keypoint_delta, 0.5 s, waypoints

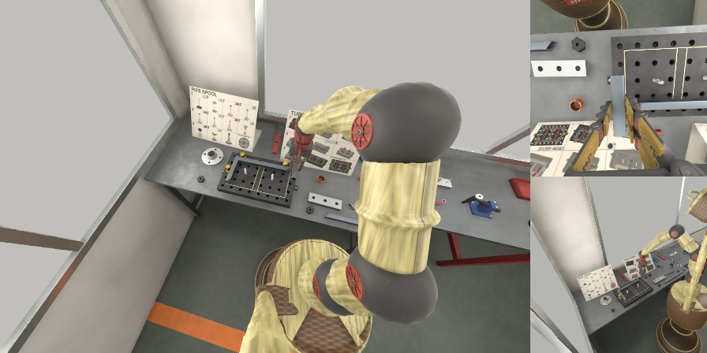R 153 734 466, 2 100 -1, -97 2 25, 24. Base. Camera 891, 0 87 49, 100 0 0

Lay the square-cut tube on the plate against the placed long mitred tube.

R331519507486501502509499496 B500500500
